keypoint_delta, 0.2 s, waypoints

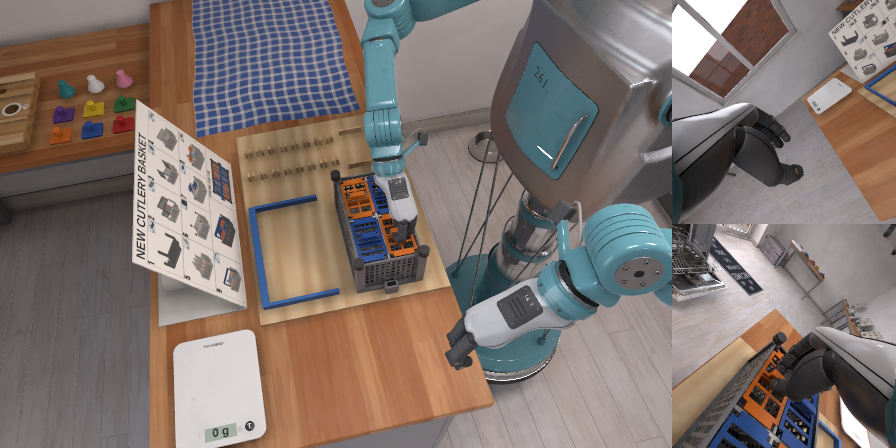R 89 900 591, -3 100 -3, 24 -2 -97, 6, tips 15 35 124, 20 56 125, 4 56 125. L 155 634 239, 0 100 0, 95 0 33, 40, tips 15 -19 124, 21 -74 125, 4 -74 125. Base. Camera 1027, -4 83 56, 100 5 0

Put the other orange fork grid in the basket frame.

R500500500499501504501501496t500497500i500503500m500503500 L500500500495500498504500501t500500500i500500500m500500500
